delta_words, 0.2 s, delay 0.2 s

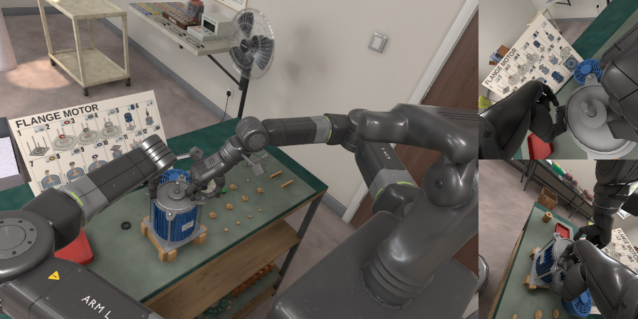R 7 622 585, -4 100 -2, -93 -5 -37, 6, tips 18 31 106, 19 60 108, 7 45 63, -10 43 56, -22 42 52. L -134 623 592, 1 100 -4, 45 -4 -89, 7, tips 17 -31 106, 18 -61 108, 6 -45 64, -11 -43 57, -22 -42 51. Base. Camera 1664, 11 62 77, 99 -17 0

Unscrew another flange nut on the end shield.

R right 1 away 1 cw 35 close 1t499501500i499502500m500499509r500498508l501498505 L left 1 away 2 tipaway 2 cw 35 close 1t500499500i500499500m500501508r500501506l501502505 B500500500
